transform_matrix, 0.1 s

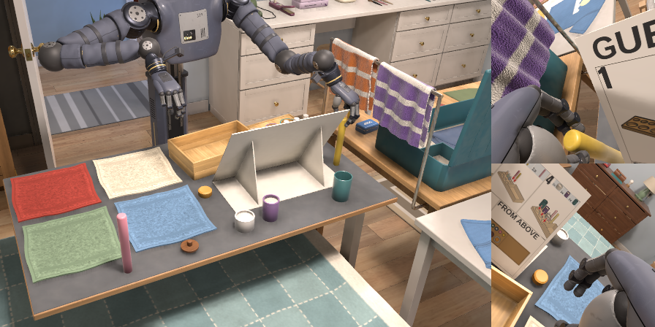R 441 -277 232, 14 0 -99, 99 -2 14, 36, tips 15 21 124, 24 72 126, 7 73 126, -10 40 66, -22 39 59. L 724 225 178, 0 0 -100, -92 -39 0, 17, tips 15 -29 124, 24 -61 125, 7 -61 125, -10 -41 58, -21 -40 52. Base. Camera 1792 -1029 1004, -67 52 -53, 60 80 3
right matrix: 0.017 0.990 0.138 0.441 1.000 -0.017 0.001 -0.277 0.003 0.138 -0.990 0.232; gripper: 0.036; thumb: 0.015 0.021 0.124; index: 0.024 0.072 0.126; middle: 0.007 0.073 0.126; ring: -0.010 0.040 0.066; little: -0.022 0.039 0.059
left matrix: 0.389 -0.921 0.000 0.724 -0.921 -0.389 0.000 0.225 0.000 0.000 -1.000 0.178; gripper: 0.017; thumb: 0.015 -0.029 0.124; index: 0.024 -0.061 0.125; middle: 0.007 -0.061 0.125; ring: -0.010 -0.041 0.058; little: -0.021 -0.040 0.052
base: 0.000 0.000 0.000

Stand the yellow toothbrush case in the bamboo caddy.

right middle: 0.007 0.072 0.126
left matrix: 0.389 -0.921 0.000 0.724 -0.921 -0.389 0.000 0.226 0.000 0.000 -1.000 0.186; gripper: 0.002; thumb: 0.017 -0.045 0.119; index: 0.022 -0.053 0.122; middle: 0.006 -0.054 0.122; ring: -0.010 -0.042 0.056; little: -0.021 -0.041 0.052
